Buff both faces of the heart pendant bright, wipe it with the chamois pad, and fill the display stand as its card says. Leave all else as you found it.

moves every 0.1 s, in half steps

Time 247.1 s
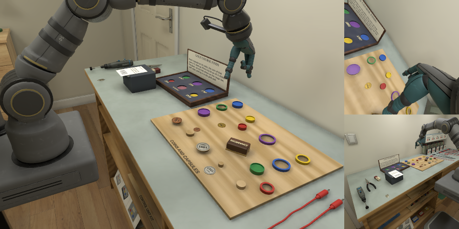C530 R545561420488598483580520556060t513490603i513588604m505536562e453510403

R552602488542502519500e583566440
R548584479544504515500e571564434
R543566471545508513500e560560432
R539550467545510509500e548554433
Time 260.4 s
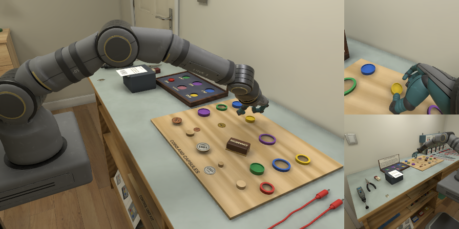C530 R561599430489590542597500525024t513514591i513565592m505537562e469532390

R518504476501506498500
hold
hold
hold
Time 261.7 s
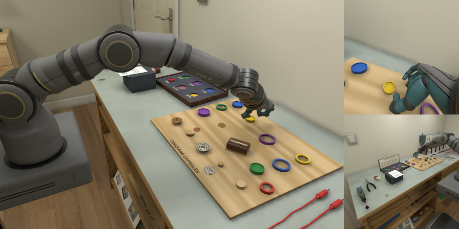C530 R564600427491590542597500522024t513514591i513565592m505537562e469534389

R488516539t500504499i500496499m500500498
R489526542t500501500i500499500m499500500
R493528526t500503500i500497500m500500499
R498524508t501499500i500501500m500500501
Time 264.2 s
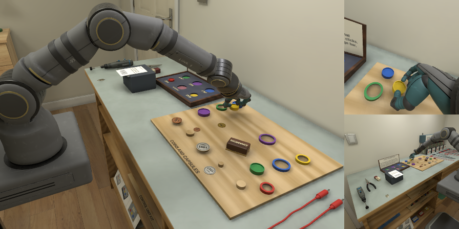C530 R549599445491591541597500522015t514519591i514558592m505538554e462522396

R408494589
R410496590
R410496590
R411498588
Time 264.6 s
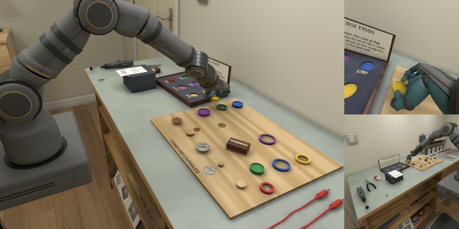C530 R536598458491591541597500522015t514520591i514558592m505538554e455515402

R416502582
R425506570
R443508553
R462508536
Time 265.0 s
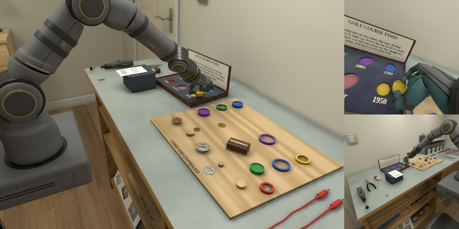C530 R522599472491591541597500522015t514520591i514558592m505538554e449513408

R480506519
R491502509
hold
hold
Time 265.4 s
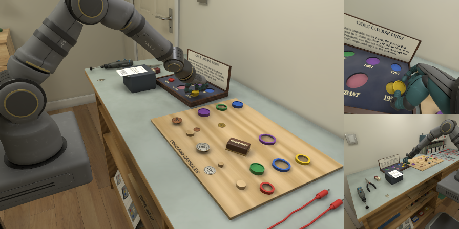C530 R519600474490591541597500522015t514520591i514558592m505538554e447512409

hold
R495504513
R492508523
R493510526
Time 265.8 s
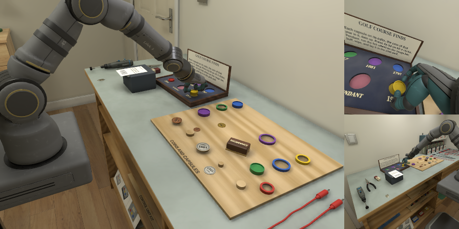C530 R519600476490591541597500523015t514520591i514558592m505538554e447513411

R499512515
R504510505
R506508501
R505506498
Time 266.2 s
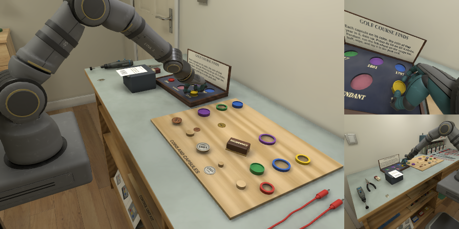C530 R519602478490591541597500522015t514520591i514558592m505538554e447514412

R503508499
hold
Rt500503499i501496498
Rt500501500i500499500
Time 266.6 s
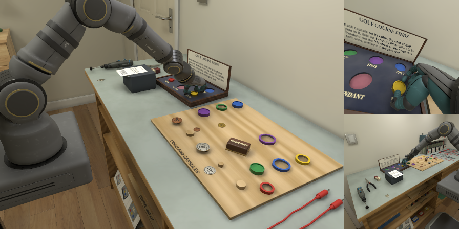C530 R519603478490591541597500522015t514519591i514558592m505538554e448515412

Rt500499500i500501500
Rt500498500i500502500
Rt500497500i500503500
R501500498t500498500i500503500m500499503
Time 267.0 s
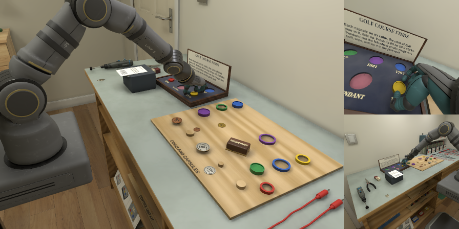C530 R519603478490591541597500522019t514517591i514560592m505538554e448515412

Rm500500505
Rm500500505
Rm500500505
Rm500499504
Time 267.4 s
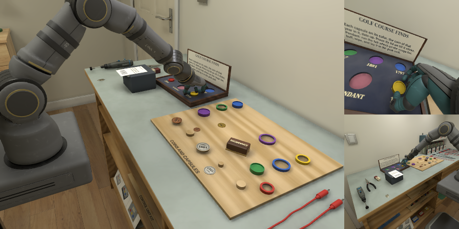C530 R519603478490591541597500522020t514517591i514561592m505537560e448515412

Rt500501500
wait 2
R500490500
R505482496500502500500t499497499i499502499
R536472476500508500500t497492500i499507499
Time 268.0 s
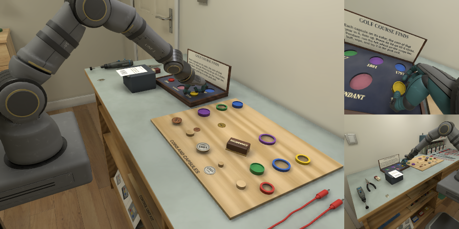C530 R519602478490591541597500522019t514517591i514562592m505536562e448515412

R573470451500516500500
R605474430500520500500t499495500
R620484420500520500500t501498500e533532498
R623492417500520500500e543544496
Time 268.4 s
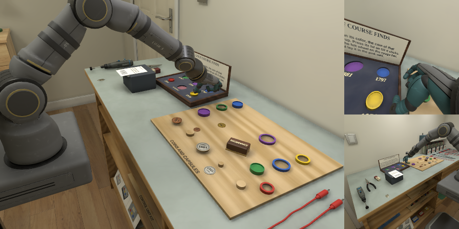C530 R532598469494591542599500513029t512510591i513568591m505536562e450517412

R622496419500518500500e548552496
R612500425501520498500e545554497
R597502435501522498500
R573508451501518498500
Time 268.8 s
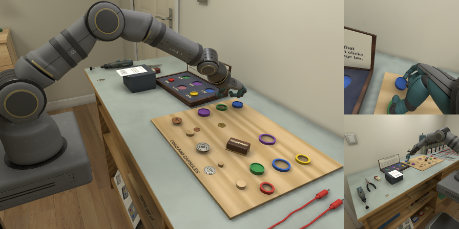C530 R549598458498591542600501504030t513510591i513568591m505536562e457525412

R549508465501514498500
R527508480
hold
R504500497500502500500
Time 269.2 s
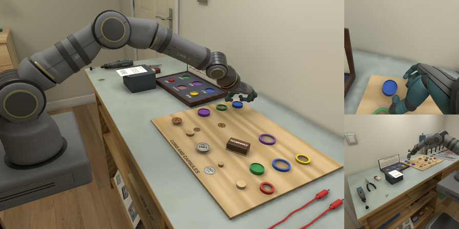C530 R557600453501590543600500497030t513510591i513568591m505536562e460529412

hold
hold
hold
R501508519i500499500
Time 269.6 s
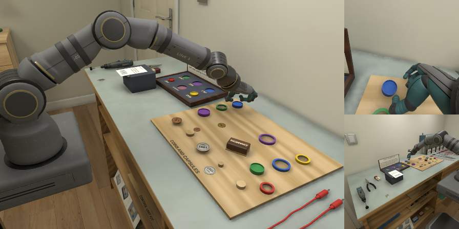C530 R557599453501591542600500496030t513510591i513568591m505536562e460530412

R502518538t500503500i500497500m500500499
R501528539t500499500i500499500m500500501
R502530526t500503500i500497500m500500499
R500524509t500500499i500501500m500500501
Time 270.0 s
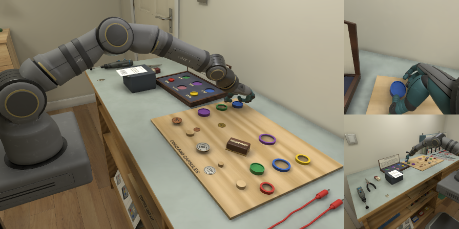C530 R558603458501591542600500496028t513511591i513566591m505536562e460534415

R500516500
R501506498
hold
hold
Rt500502500i500497500
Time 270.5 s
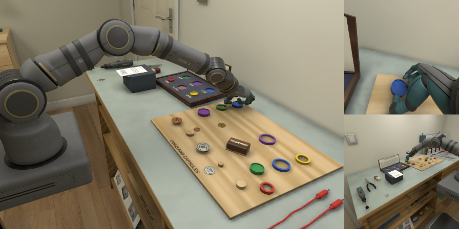C530 R558605458501591542600500496028t513511590i513567591m505536563e461535415

Rt501505500i501495500
hold
Ri501496500
Rt500502500i500498500
hold
